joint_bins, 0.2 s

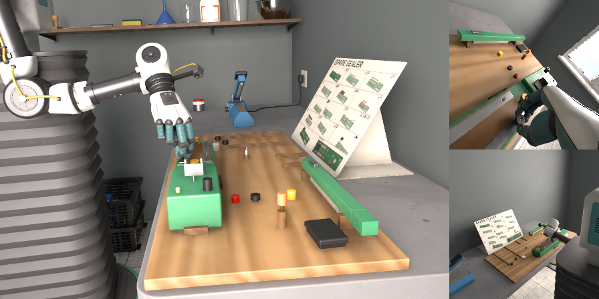R joints 4 4 98 -31 -90 70, 404 -350 92, 0 1 -100, 28 -96 -1, 6, tips 12 36 124, 28 58 125, 7 56 124, -10 43 56, -22 42 51. Torso joints 397. Base. Camera 378 -1151 315, 15 95 -27, 99 -17 -5

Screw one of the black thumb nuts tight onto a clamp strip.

145 124 106 119 100 176 0 121 111 135 133 139 132 129 136 131 128 127 128 128 128 128 128 128 128 128
